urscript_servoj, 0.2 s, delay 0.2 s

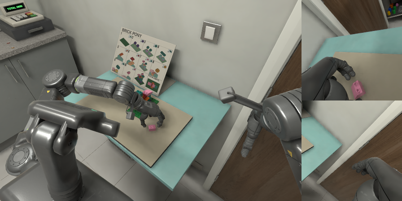R joints 147 65 -79 105 -82 106 -138, 421 -318 295, 0 0 -100, 100 0 0, 96, tips 15 -12 123, 21 106 124, 4 106 125, -13 107 122, -28 104 102. L joints 115 38 -90 115 84 -60 31, 478 25 54, 0 0 -100, -63 78 0, 50, tips 15 -14 124, 23 -79 125, 6 -79 126, -10 -41 65, -21 -39 60. Torso joints 147. Base. Camera 58 -241 681, 61 39 -69, 53 -85 -1
servoj([2.5614, 1.1296, -1.3799, 1.8360, -1.4353, 1.8492, -2.4108]) # right
rq_move(0) # right
set_thumb([0.015, -0.012, 0.123]) # right
set_index([0.021, 0.106, 0.124]) # right
set_middle([0.004, 0.106, 0.125]) # right
set_ring([-0.013, 0.107, 0.122]) # right
set_little([-0.028, 0.104, 0.102]) # right
servoj([2.0097, 0.6558, -1.5711, 2.0030, 1.4717, -1.0483, 0.5343]) # left
rq_move(123) # left
set_thumb([0.015, -0.014, 0.124]) # left
set_index([0.023, -0.079, 0.125]) # left
set_middle([0.006, -0.079, 0.126]) # left
set_ring([-0.010, -0.041, 0.065]) # left
set_little([-0.021, -0.039, 0.060]) # left
set_torso([0.147])
set_base([0.000, 0.000, 0.0000])

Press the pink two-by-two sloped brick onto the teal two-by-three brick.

servoj([1.9677, 0.6551, -1.5929, 2.0110, 1.4146, -1.0213, 0.5487]) # left
rq_move(170) # left
set_thumb([0.015, -0.023, 0.125]) # left
set_index([0.023, -0.070, 0.125]) # left
set_middle([0.006, -0.068, 0.126]) # left
set_ring([-0.010, -0.041, 0.066]) # left
set_base([0.000, 0.000, -0.0002])
